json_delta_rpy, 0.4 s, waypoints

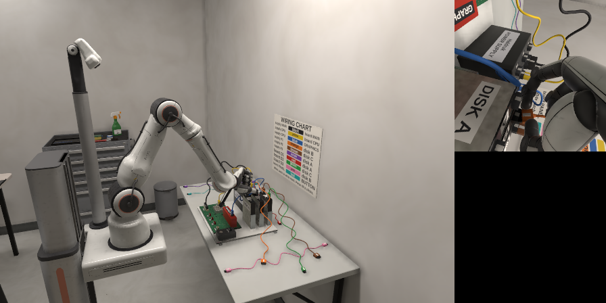R 698 196 184, 89 -2 -46, 5 100 5, 2, tips 20 50 153, 39 82 158, 9 64 89, -14 61 80, -31 60 72. Base. Camera 89 -1040 814, 33 90 -29, 94 -35 -1

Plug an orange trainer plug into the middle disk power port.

{"arm": {"position": {"x": 0.1, "y": -0.5, "z": -0.8}, "rotation": {"roll": 0.1, "pitch": 0.1, "yaw": 0.1}, "grip": 0.00, "thumb": {"thumb_x": 11.1, "thumb_y": 17.0, "thumb_z": -8.5}, "index": {"index_x": -10.3, "index_y": -18.2, "index_z": -11.8}, "middle": {"middle_x": 0.0, "middle_y": 0.0, "middle_z": -0.1}, "ring": {"ring_x": -0.2, "ring_y": 0.3, "ring_z": -0.3}, "little": {"little_x": 0.9, "little_y": -0.9, "little_z": 0.6}}, "base": {"forward": 0.2, "left": 0.0, "turn_left": 0.0}}
